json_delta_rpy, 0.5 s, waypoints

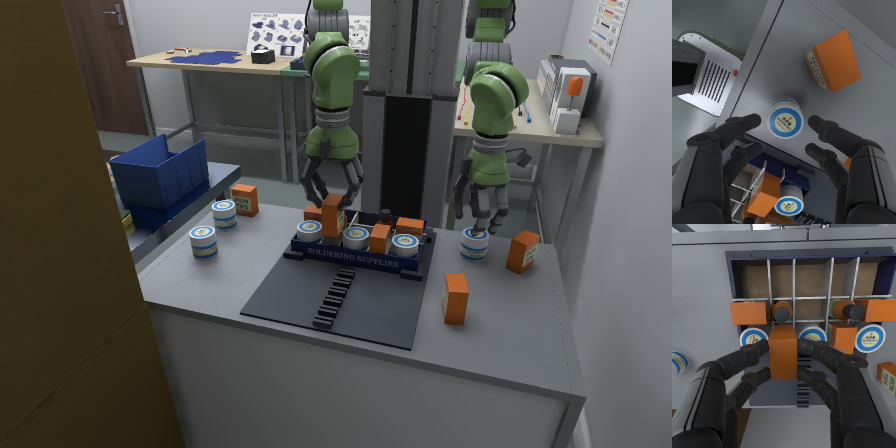R 522 -49 129, -1 0 -100, 0 100 0, 26, tips 18 -22 146, 18 20 146, -18 20 146, -18 -22 146. L 441 223 81, 0 -1 -100, 88 48 0, 51, tips 18 34 146, 18 -33 147, -18 -34 147, -18 34 146. Base. Camera 1272 188 522, -83 -26 -50, -29 96 -1

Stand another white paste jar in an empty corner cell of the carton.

{"right": {"position": {"x": 0.8, "y": -0.2, "z": -7.8}, "rotation": {"roll": 0.1, "pitch": -0.1, "yaw": 0.0}, "grip": 0.09, "thumb": {"thumb_x": 0.0, "thumb_y": 11.3, "thumb_z": -3.6}, "index": {"index_x": 0.0, "index_y": -16.4, "index_z": -6.3}, "middle": {"middle_x": 0.0, "middle_y": -17.3, "middle_z": -6.4}, "ring": {"ring_x": 0.0, "ring_y": 16.9, "ring_z": -6.2}}, "left": {"position": {"x": -1.1, "y": 5.6, "z": -7.5}, "rotation": {"roll": 0.4, "pitch": -0.2, "yaw": 1.2}, "thumb": {"thumb_x": 0.0, "thumb_y": 0.2, "thumb_z": 0.0}, "index": {"index_x": 0.0, "index_y": -0.3, "index_z": 0.0}, "middle": {"middle_x": 0.0, "middle_y": -0.1, "middle_z": 0.0}, "ring": {"ring_x": 0.0, "ring_y": 0.3, "ring_z": 0.0}}, "base": {"forward": 0.1, "left": 0.1, "turn_left": 0.0}}
